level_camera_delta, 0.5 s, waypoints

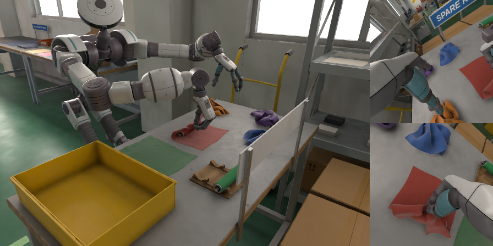R 68 567 1196, -38 86 32, 66 50 -56, 0, tips 22 48 154, 31 64 155, 6 57 153. L 223 422 1389, -1 100 0, -82 -1 57, 119, tips 22 14 152, 30 -130 154, 6 -130 154. Base. Camera 1465, 0 42 91, 100 -1 0

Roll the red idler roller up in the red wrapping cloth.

R504500497t503531486i497477489m500493496 L500500500 B500500500
